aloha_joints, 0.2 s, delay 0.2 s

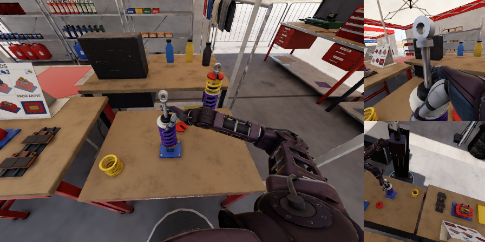R joints 43 54 -53 122 40 -38 82, 499 -57 978, 13 75 -64, 98 -2 18, 81, tips 7 -5 104, 21 112 91, 3 104 103, -14 89 100, -27 96 80. Torso joints 654. Base. Head -17 48. Camera 126 -26 1374, 64 -20 -74, -30 -96 0
[0.759, 0.941, -0.930, 2.131, 0.705, -0.662, 1.437, 1.00, 0.007, -0.005, 0.104, 0.021, 0.112, 0.091, 0.003, 0.104, 0.103, -0.014, 0.089, 0.100, -0.027, 0.096, 0.080, 0.654, 0.000, 0.000, 0.000, -0.300, 0.831]

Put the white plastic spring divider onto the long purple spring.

[0.754, 0.962, -0.928, 2.133, 0.718, -0.645, 1.431, 1.00, 0.007, -0.014, 0.100, 0.021, 0.116, 0.087, 0.003, 0.111, 0.096, -0.014, 0.099, 0.097, -0.028, 0.102, 0.073, 0.654, 0.000, 0.000, 0.000, -0.299, 0.831]
